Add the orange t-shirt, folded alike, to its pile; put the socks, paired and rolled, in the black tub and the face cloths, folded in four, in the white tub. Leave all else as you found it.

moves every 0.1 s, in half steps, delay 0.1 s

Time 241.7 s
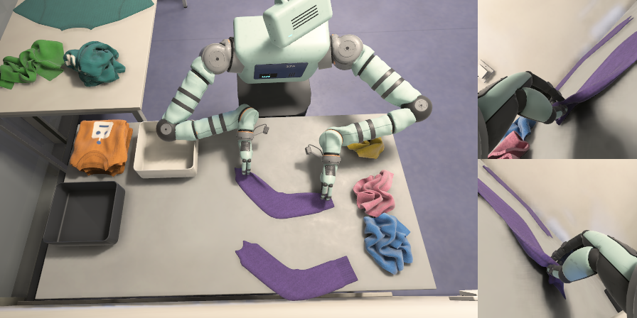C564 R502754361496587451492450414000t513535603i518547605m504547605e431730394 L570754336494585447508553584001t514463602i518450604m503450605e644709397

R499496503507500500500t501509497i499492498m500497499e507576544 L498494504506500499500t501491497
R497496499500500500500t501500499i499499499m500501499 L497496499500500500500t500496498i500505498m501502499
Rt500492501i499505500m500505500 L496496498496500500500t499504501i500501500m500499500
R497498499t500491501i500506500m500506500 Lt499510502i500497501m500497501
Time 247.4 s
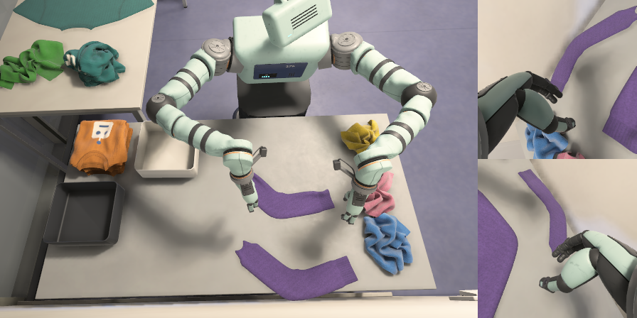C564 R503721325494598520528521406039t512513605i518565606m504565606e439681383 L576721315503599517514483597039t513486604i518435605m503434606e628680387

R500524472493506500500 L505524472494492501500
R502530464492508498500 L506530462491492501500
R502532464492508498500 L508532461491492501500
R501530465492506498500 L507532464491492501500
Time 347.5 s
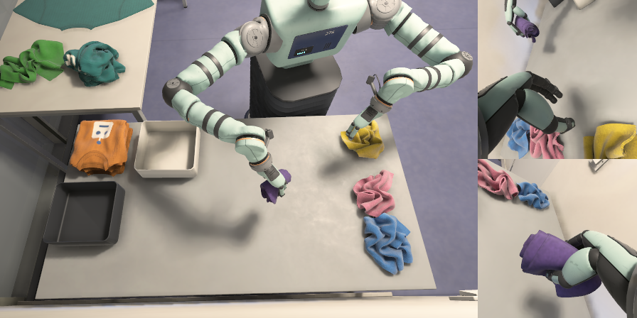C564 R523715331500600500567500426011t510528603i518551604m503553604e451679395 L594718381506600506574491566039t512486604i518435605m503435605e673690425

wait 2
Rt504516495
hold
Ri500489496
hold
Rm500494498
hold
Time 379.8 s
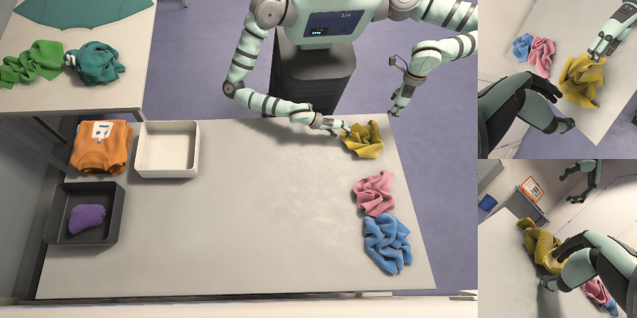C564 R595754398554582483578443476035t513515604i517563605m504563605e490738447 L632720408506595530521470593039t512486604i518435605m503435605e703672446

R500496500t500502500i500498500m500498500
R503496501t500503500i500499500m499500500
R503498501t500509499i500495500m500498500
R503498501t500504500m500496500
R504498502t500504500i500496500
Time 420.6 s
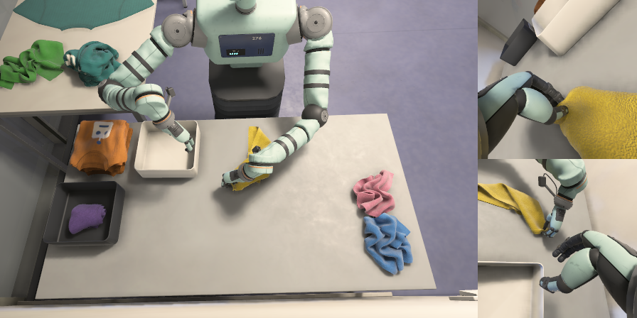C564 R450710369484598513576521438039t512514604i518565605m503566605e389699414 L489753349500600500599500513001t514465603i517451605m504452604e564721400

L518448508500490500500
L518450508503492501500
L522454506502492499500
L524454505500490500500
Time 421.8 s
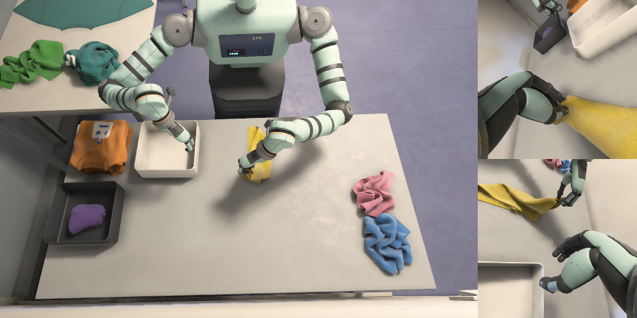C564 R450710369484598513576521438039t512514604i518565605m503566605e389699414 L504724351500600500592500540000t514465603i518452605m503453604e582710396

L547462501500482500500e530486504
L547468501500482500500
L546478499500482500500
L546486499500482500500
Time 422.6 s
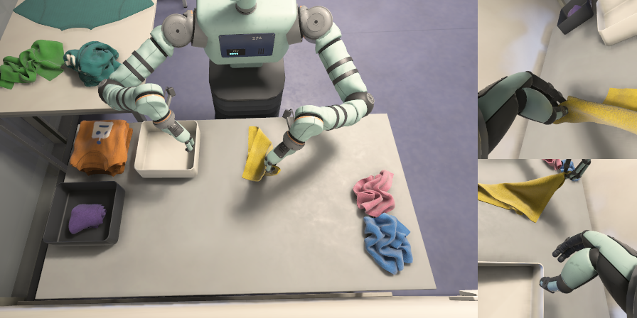C564 R450710369484598513576521438039t512514604i518565605m503566605e389699414 L526716349499600499576502565000t513465603i518452605m503453604e599706402

L546516488497482502500
L547522485497482502500
L547528482498482504500e513532527
L546534480496482505500e511536528
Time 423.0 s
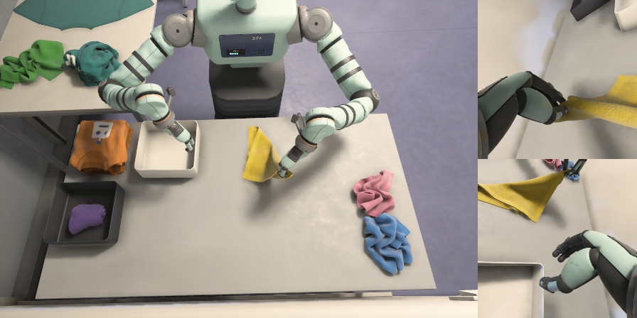C564 R450710369484598513576521438039t512514604i518565605m503566605e389699414 L534720346497600496568505573000t513465603i518452605m503453604e603709406

L546540480495482503500e511532528
L544542480497482502500
L528526489
hold
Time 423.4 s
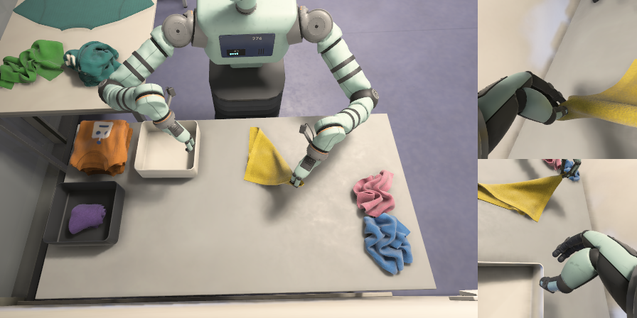C564 R450710369484598513576521438039t512514604i518565605m503566605e389699414 L545730341495600493556508582000t512465603i518452605m503453604e607716413

hold
hold
hold
hold
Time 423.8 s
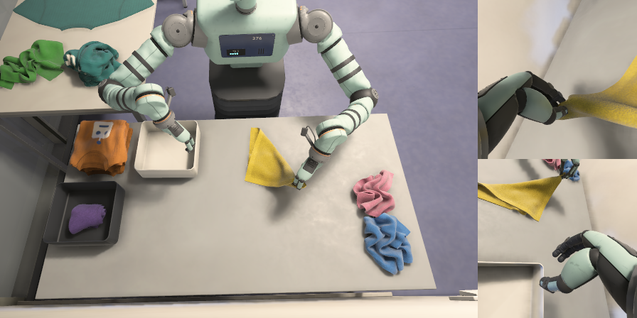C564 R450710369484598513576521438039t512514604i518565605m503566605e389699414 L545730341495600493556508582000t512465603i518452605m503453604e607716413

Re498494501
Re483464507
Re471434514
Re470422517
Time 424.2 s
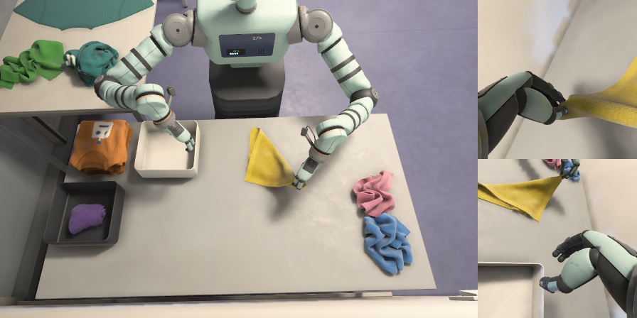C564 R450710369483598513576521438039t512514604i518565605m503566605e385691416 L545730341495600493556508582000t512465603i518452605m503453604e607716413

R501496502e476420518
R501496502e484424516
Re490426515
Re497434511 L501498502
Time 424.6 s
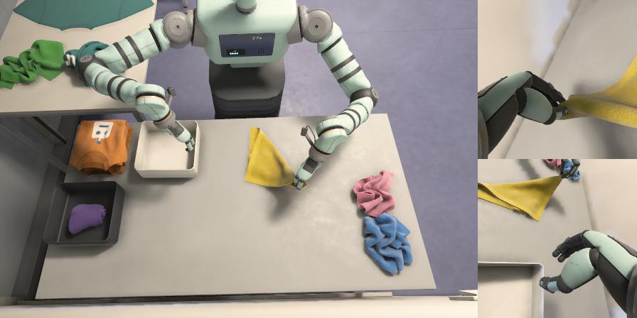C564 R451710369483598513576521438039t512514604i518565605m503566605e381674420 L545730341495600493556508582000t512465603i518452605m503453604e607716413

Re501444509
Re501460506
hold
hold
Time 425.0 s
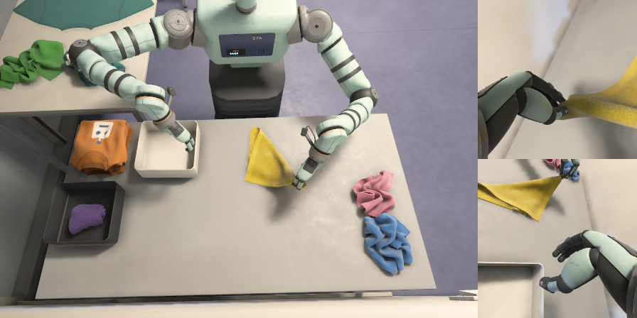C564 R450710369484598513576521438039t512514604i518565605m503566605e381665422 L546730341495600493556508582000t512465603i518452605m503453604e607716413

hold
R537510493497514499500t500501500
R574524485495528499500
R587530483494532497500t500500501m500499500
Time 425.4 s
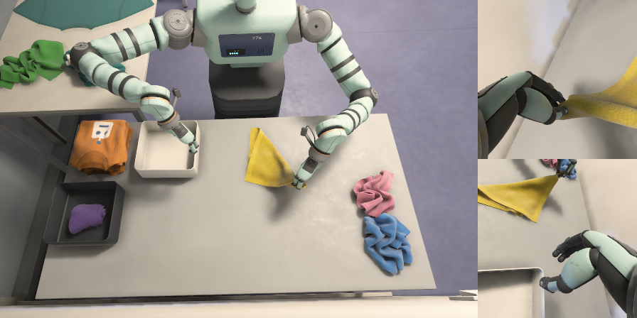C564 R458713367486598513569519430039t512514604i518565605m503566605e385667416 L545730341495600493556508582000t512465603i518452605m503453604e607716413

R584528482494532497500m501500500
R581528484492532498500m500499500
R577528486492532498500t500501500
R573528486492534498500m500499500
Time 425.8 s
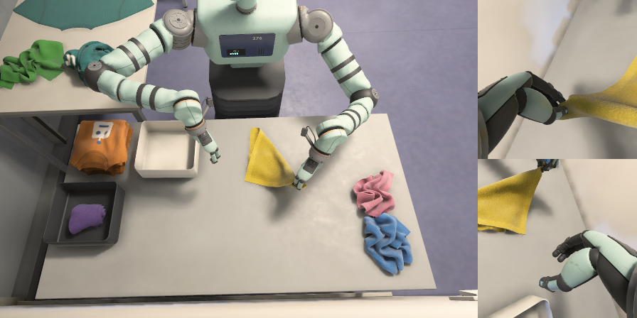C564 R476720363490599512551515415039t512514605i518565605m503565605e397671402 L546730341495600493556508582000t512465603i518452605m503453604e607716413

R566530487492534498500
R562530488493532495500i500499501m500499500
R558530488493532495500
R552530491492532498500
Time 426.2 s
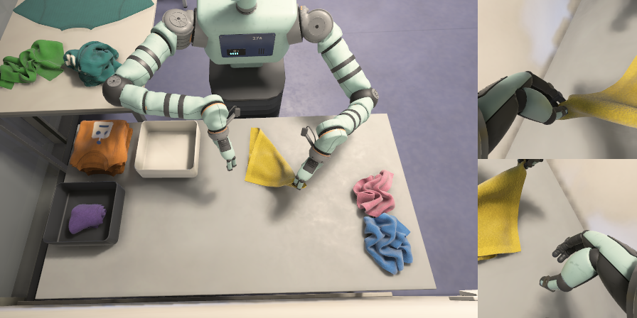C564 R490727360494599509528510405037t513515605i518565606m503564605e412674392 L546730341495600493556508582000t512465603i518452605m503453604e607716413

R549530493492532498500t500501500i500499500
R542530492494532497500m500499500
R535530494494532497500
R529530495492532498500i500499500
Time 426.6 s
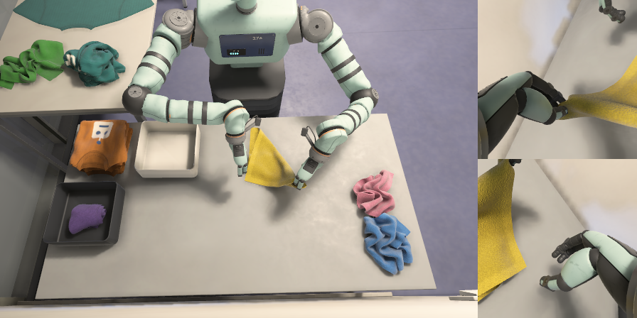C564 R499735357498600505504505400036t513515605i518564606m503563605e425678387 L546730341495600493556508582000t512465603i518452605m503453604e607716413

R525530495492532498500
R519530496494532497500
R512532500494530497500
R507532500496518498500
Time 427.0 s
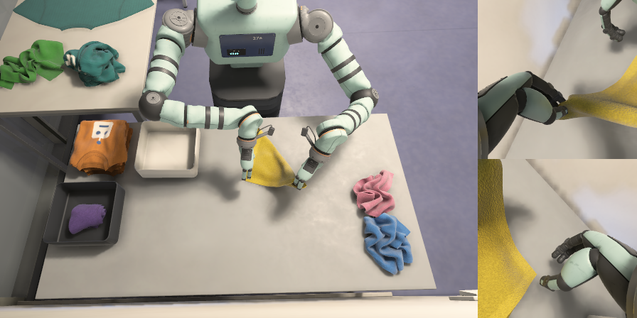C564 R504742356500600500480500402035t513515605i518563606m503563605e436681385 L546730341495600493556508582000t512465603i518452605m503453604e607716413

R504534500
R503534498
R503536501500500500500
R501532502
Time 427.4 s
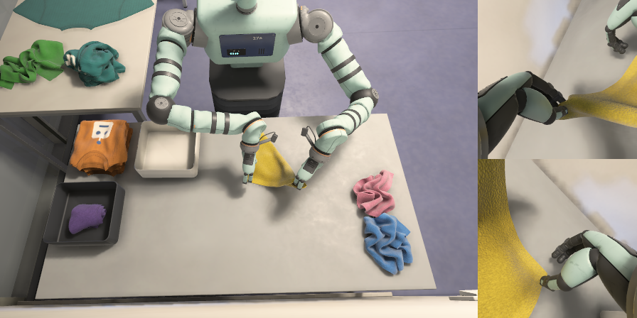C564 R505751355500600500477500403035t513515605i518563606m503563605e438687385 L546730341495600493556508582000t512465603i518452605m503453604e607716413

R500526500
R500522500
R499518503
R498514504
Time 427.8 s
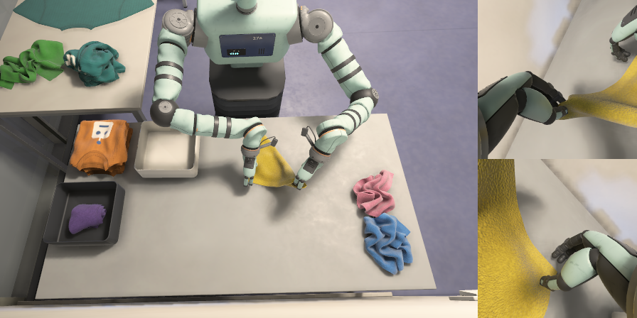C564 R505756355500600500477500403035t513515605i518563606m503563605e439690386 L546730341495600493556508582000t512465603i518452605m503453604e607716413

R498508501
R498502501
hold
Rt500503500i500497500m500497500
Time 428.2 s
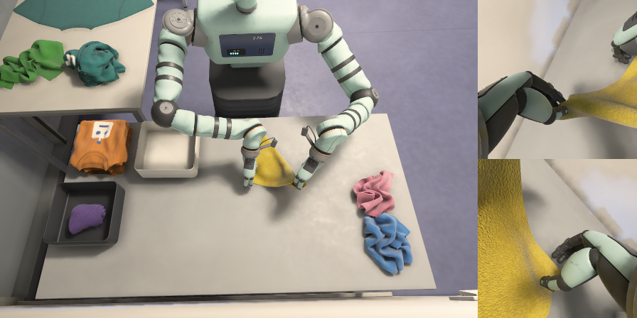C564 R505758355500600500477500403035t512515605i518562606m503563605e439692386 L546730341495600493556508582000t512465603i518452605m503453604e607716413

Rt500504499m500499500
Rt501510499i500494499m500498500
Rt500502500i500498500
Rt501507499i500495499m500497500
Rt501512497i500492498m500495499
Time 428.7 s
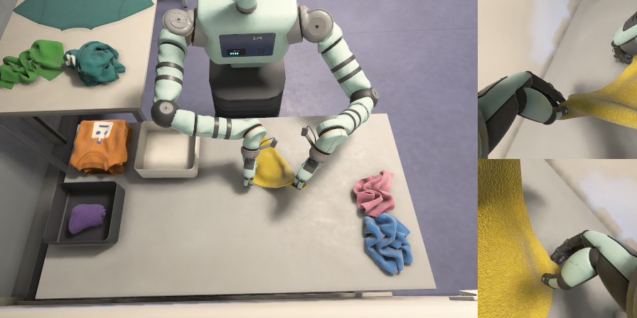C564 R505758355500600500477500403027t513520604i518558605m503561605e439692386 L546730341495600493556508582000t512465603i518452605m503453604e607716413

Rt501515496i500489497m500494498
R499500503t501513497m500494499
Rt501508498i500494499
Rt501505499m500497500
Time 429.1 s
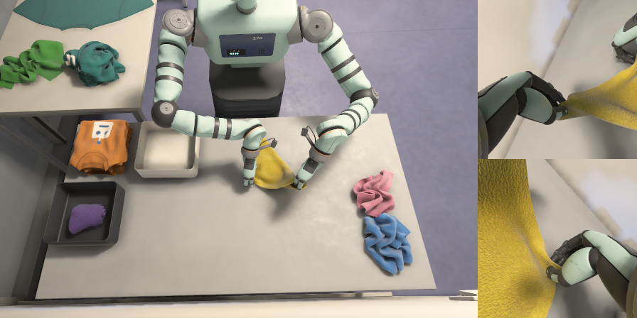C564 R505758355500600500477500403007t514532601i518549603m503555604e439692386 L546730341495600493556508582000t512465603i518452605m503453604e607716413

Rt500506498i500495499m500497499
Rm500496499
Rt500507498i499494498
hold
Ri499494498m500498500
Rt501507498i500493498m500498500
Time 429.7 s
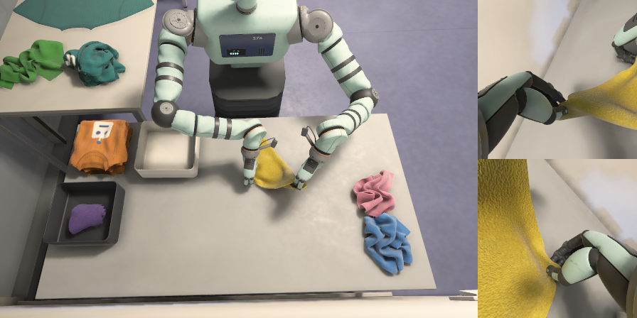C564 R505758355500600500477500403003t514534602i517548604m503550604e439692386 L546730341495600493556508582000t512465603i518452605m503453604e607716413

Rt501508498m500497500
Ri500492498
Rt501509497
R497496502i500491497m501496499 L499496503498498501500
R489480501498498501500t501510496 L499488505498494501500
R483464503498496501500 L500480507500492500500
R480456502497494499500i499491497m500497499 L499478510500492500500
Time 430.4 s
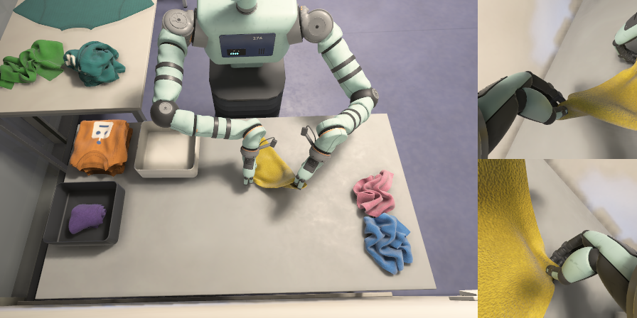C564 R504755355500600500479500402002t514533603i518548604m504548604e437689386 L546729341495600492554509584000t512465603i518452605m503453604e607716413

R478454501497494499500 L499478510500490500500
R479454500498494501500 L501478509500490500500
R479456500498494501500t500511496i499490497m500497499 L501478509500490500500
R480456502498494501500 L501478511500490500500
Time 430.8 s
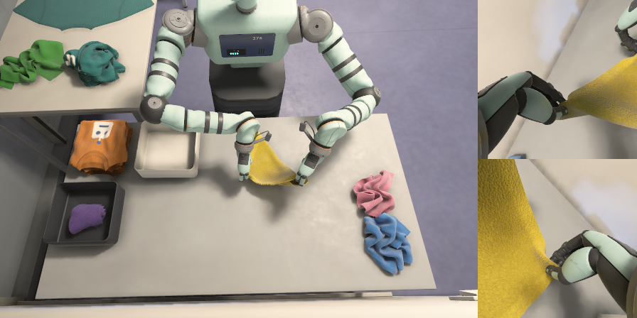C564 R500746355500600498483498401002t514533603i517547605m504548604e430683386 L546725343495600492548509587000t512465603i518453605m503453604e608713413

R480454502498494501500m500496499 L500478512500490500500
R480456502498494501500t501512496i500490496 L501478509499490498500
R478456501497494499500 L501476509500490500500
R479456500497494499500t501513495e476470507 L499478510502490499500i499510496
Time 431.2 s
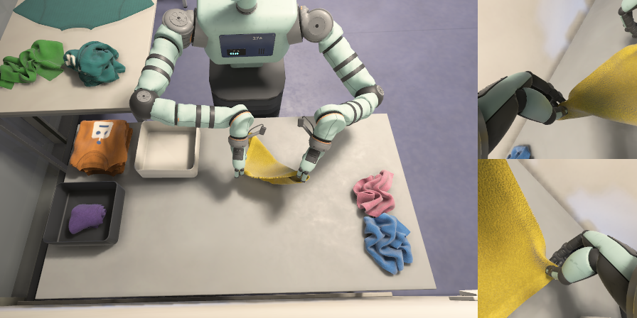C564 R496737355500600496488496401002t514533603i517547605m504547605e424678387 L547721344496600491541509591000t512465603i518453605m503453604e610710412

R482458501498494501500m500496498 L501480509500492500500
R488474502t500513495 L501486506500494500500
L500492504
L498496501500500500500
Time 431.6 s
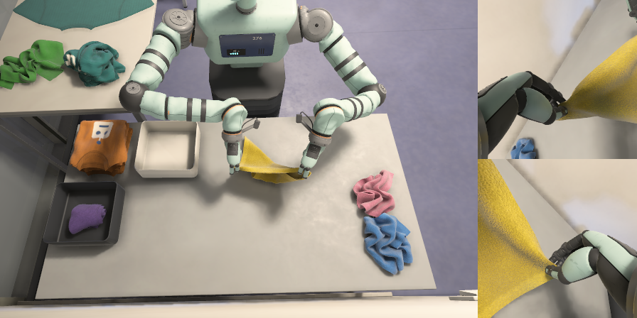C564 R493730355500600495491495401001t514533603i518547605m503547604e421673388 L547718346497600492536509593000t512465603i518453605m503453604e610708411

Ri499489496
hold
R499496503
hold
R498496504 L498496504
hold
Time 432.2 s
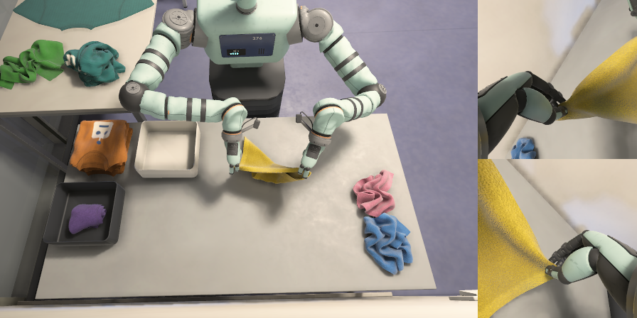C564 R492730355500600495491495401001t514533603i518547605m503547604e421673388 L547718346497600492536509593000t512465603i518453605m503453604e610708411

hold
hold
R490476503 L495480507500496500500
R483456503500498500500 L491464512502492499500
R481448504500496500500 L489460513502490499500
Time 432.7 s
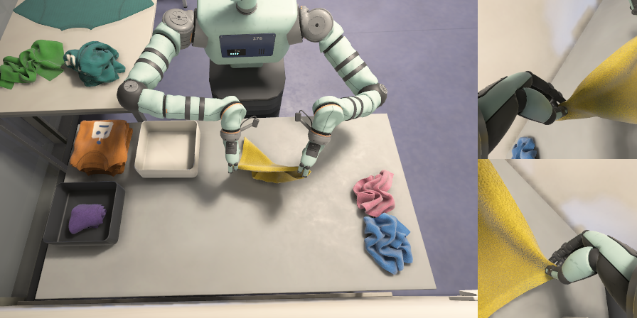C564 R491727355500600495491495400001t514533603i518547605m503547604e420672389 L546715346497600492534509594000t512465603i518453605m503453604e610707410

R481450504 L489460513502490499500
R482450505503498501500 L489460513502490499500t502488495
R484450504503496501500 L491460512503490501500e491472480
R483450503 L491460512503490501500e489470481
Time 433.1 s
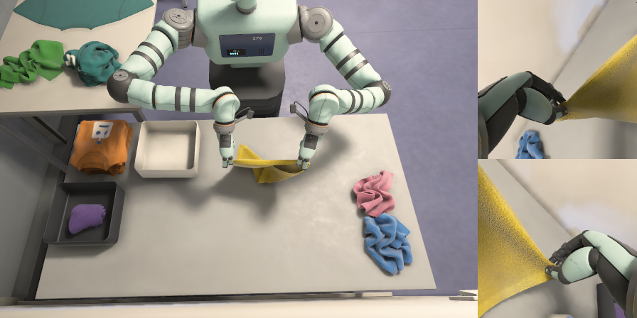C564 R487717355500600496494496400001t514533603i518547605m503547604e416665391 L544707349498600493527507596000t512465603i518453605m503453604e609700406

R481450504502498499500 L489460513503490498500e489464481
R481448504502498499500 L490460515502490499500
R481450504500498500500 L492460514502490499500
R481450504501498502500 L492460514502490499500
